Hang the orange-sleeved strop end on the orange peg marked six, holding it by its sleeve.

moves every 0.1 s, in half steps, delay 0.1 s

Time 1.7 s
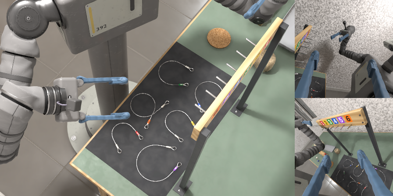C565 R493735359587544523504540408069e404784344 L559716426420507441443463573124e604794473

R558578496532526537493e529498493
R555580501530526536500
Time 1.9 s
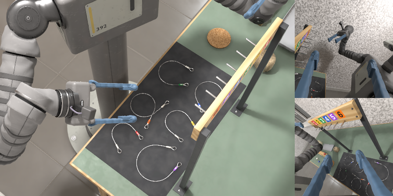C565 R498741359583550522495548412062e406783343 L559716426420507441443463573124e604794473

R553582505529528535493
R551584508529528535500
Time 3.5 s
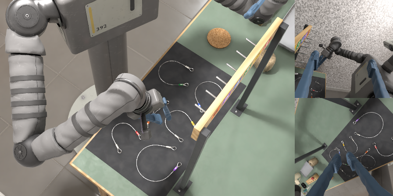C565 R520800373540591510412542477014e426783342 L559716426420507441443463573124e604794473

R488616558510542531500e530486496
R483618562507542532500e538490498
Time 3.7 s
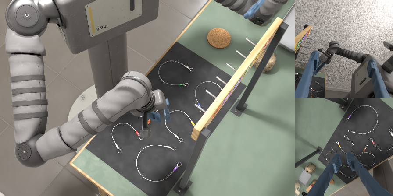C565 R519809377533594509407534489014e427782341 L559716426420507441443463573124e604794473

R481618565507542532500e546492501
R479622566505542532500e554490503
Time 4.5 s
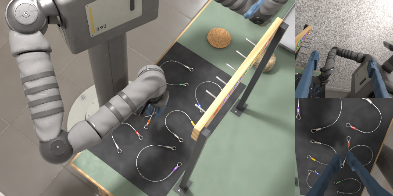C565 R513845397505600503406504533014e445780344 L559716426420507441443463573124e604794473

hold
hold
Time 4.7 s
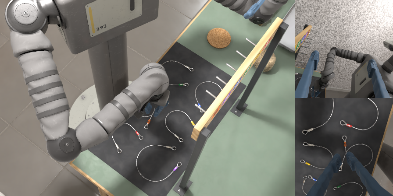C565 R513851400501600500408501538014e449780345 L559716426420507441443463573124e604794473

hold
hold
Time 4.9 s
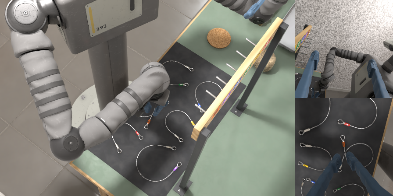C565 R513852401500600500408500540014e451780345 L559716426420507441443463573124e604794473

hold
R492522486
R485544473502502501500
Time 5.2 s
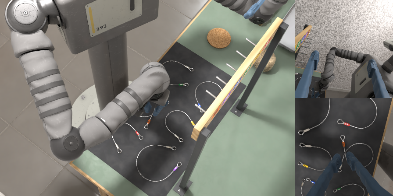C565 R513852401500600500408500540014e451780345 L559716426420507440443463573124e604794473

R483564470e467518497
R485568473e478512499
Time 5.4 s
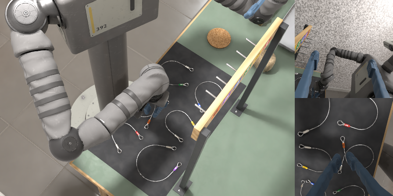C565 R512855400500600500408500540014e449781345 L559716426420507440443463573124e604794473

R490560485500502500500e490510501
R496550491
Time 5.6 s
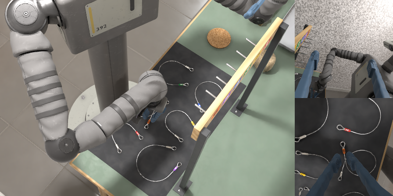C565 R511860397500600501409499541014e447782345 L559716426420507440443463573124e604794473

R498536496
R500528500
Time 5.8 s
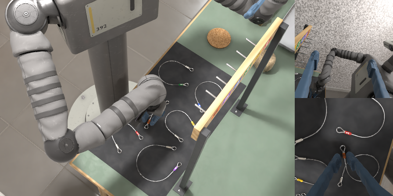C565 R510864397499600500409499541014e446783345 L559716426420507440443463573124e604794473

R502516505
R504508509
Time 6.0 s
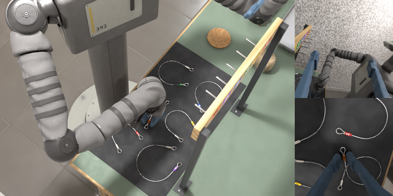C565 R510867396500600500409499542014e446784346 L559716426420507440443463573124e604794473

R506508510
R504510509500498500486
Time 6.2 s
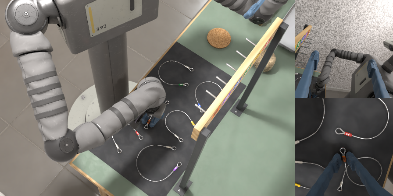C565 R510867396500600500409500542014e446785346 L559716425420507441443463573124e604794473

hold
hold
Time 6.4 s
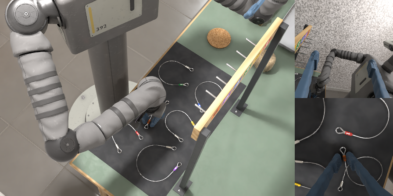C565 R510867397500600500409500542013e446785346 L559716425420507441443463573124e604794473

hold
R500510504
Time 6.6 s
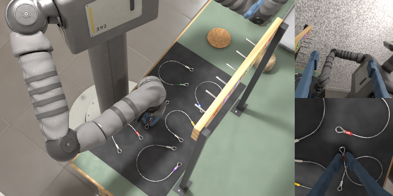C565 R511868397500600500409500541005e447785347 L559716426420507440443463573124e604794473

hold
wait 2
R500494504
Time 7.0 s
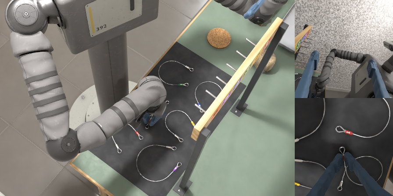C565 R511868397500600500409500541004e447785347 L559716426420507440443463573124e604794473

R500476504
R501452503500492500500
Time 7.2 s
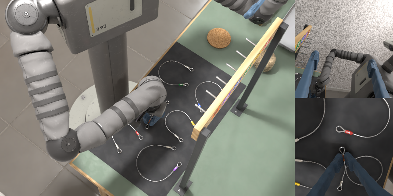C565 R511867398500600500409500541004e447785347 L559716426420507440443463573124e604794473

R501426498498484499500
R503404495496474500500
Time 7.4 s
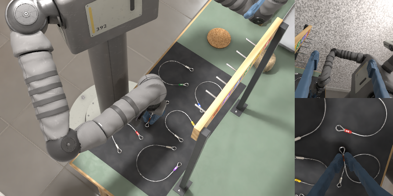C565 R511864398500600500408500540004e447784346 L559716426420507440443463573124e604794473

R503388490494468503500
R505372487491462504500
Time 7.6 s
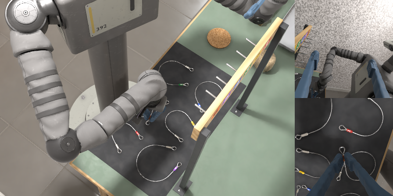C565 R511856397501600499406501533004e448779344 L559716426420507441443463573124e604794473

R507362483485458506500
R509354480481456505500
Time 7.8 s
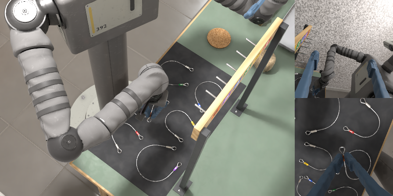C565 R511846396500600496403501523004e451772342 L559716426420507441443463573124e604794473

R509354475479454504500
R511356472475456504500
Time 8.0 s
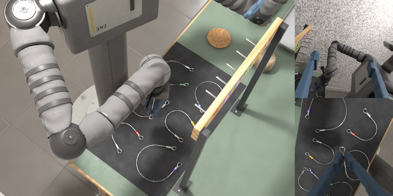C565 R512835395500600491401501511004e454762341 L559716426420507441443463573124e604794473

R513360468473456503500
R517364466470458499500
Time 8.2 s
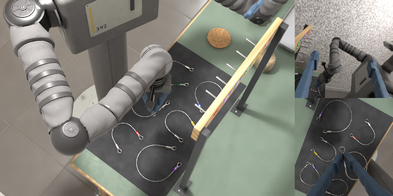C565 R513824392501599484400501499004e457751340 L559716425420507441443463573124e604794473

R519368462469460498500
R520372461468460496500
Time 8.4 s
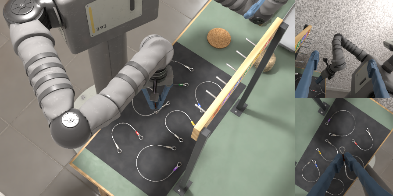C565 R514813390503597477401501488004e459739341 L559716426420507441443463573124e604794473

R520376461467462493500
R521380459465462492500
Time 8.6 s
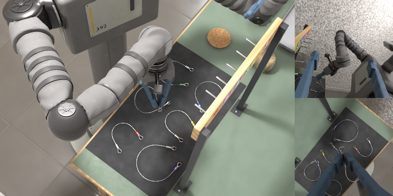C565 R516803387508595469403500477004e459729343 L559716426420507441443463573124e604794473

R522384457465464489500
R522388457464466486500
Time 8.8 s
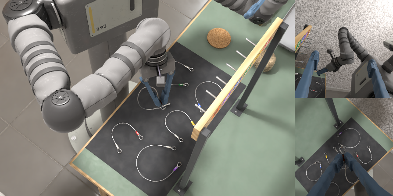C565 R518794384514591462406500467004e458720344 L559716426420507441443463573124e604794473

R522390457465466485500
R524392458464466482500
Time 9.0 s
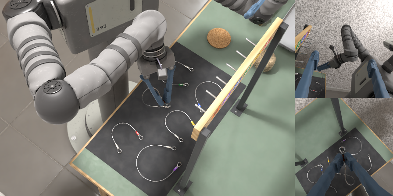C565 R519785380521587455409500458004e455711346 L559716426420507441443463573124e604794473

R524394458465466480500
R524396458464468478500
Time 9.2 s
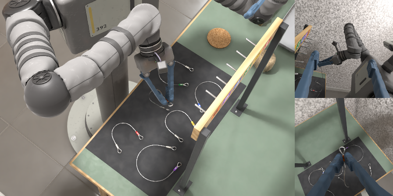C565 R521777377529581450413500450004e451705348 L559716426420507441443463573124e604794473

R523398460465468476500
R523400463466470474500
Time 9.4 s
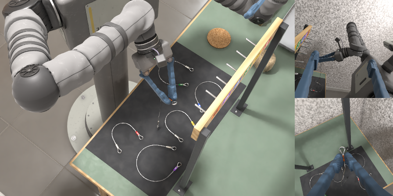C565 R523769374539574445418500443004e446700348 L559716426420507441443463573124e604794473

R522402464468470475500
R520410468471472474500
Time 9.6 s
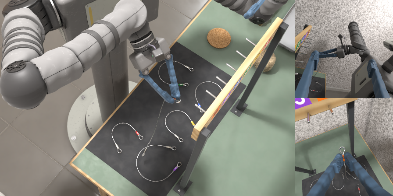C565 R525761371548566443423500436004e440696349 L559716426420507440443463573124e604794473

R516418472474476476500
R513432477480480479500
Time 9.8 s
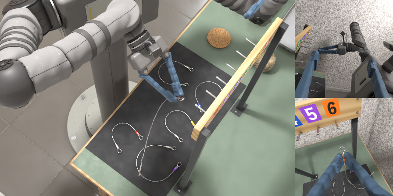C565 R527754368557559442428500430004e435695349 L559716426420507440443463573124e604794473

R509444484484486484500
R506464490
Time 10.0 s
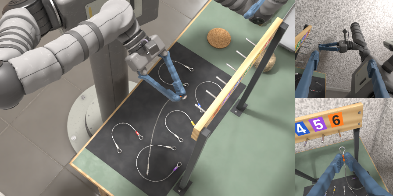C565 R527749367563552442432500427004e429695348 L559716426420507440443463573124e604794473

hold
hold
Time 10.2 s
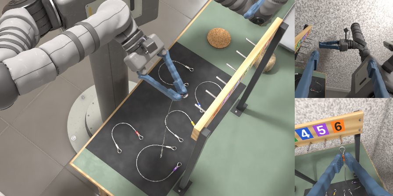C565 R528746366565549442434500425004e427695348 L559716426420507440443463573124e604794473

hold
hold
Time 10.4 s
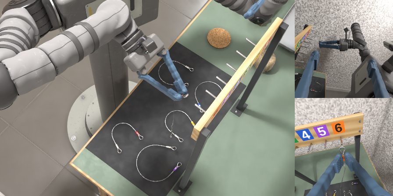C565 R528745366566548442434500425004e426695348 L559716426420507440443463573124e604794473

hold
hold
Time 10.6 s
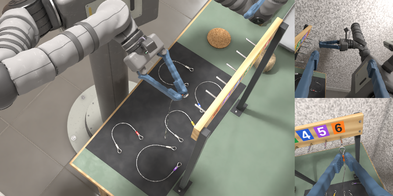C565 R528745366566548442434500425004e426695348 L559716426420507440443463573124e604794473

hold
hold
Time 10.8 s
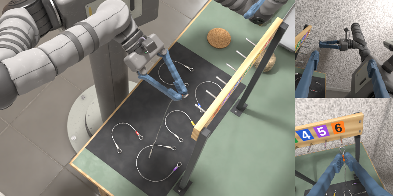C565 R528745366566548442434500425004e426695348 L559716426420507440443463573124e604794473

hold
hold
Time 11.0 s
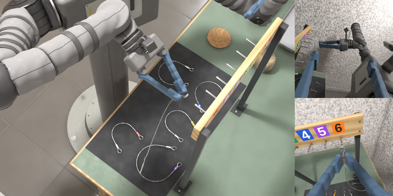C565 R528745366566548442434500425004e426695348 L559716426420507440443463573124e604794473

hold
hold
